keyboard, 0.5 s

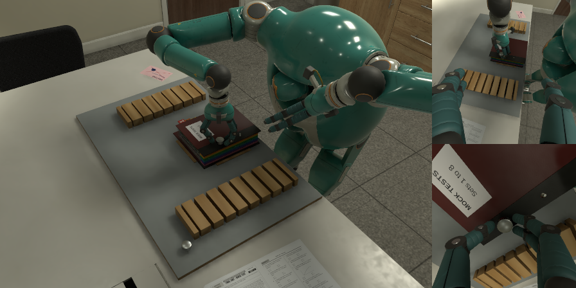R 7 854 967, 1 100 0, 100 -1 -2, 29, tips 0 -24 145, 12 22 147, -12 22 147. L 186 619 805, -49 70 52, 73 1 68, 126, tips 0 75 145, 12 -74 147, -12 -74 147. Base. Camera 947, 0 67 74, 100 0 0

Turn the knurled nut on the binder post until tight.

R> d1 s1 k1 q60 x14 thumb 0 10 0 index 0 -6 0 middle 0 -5 0
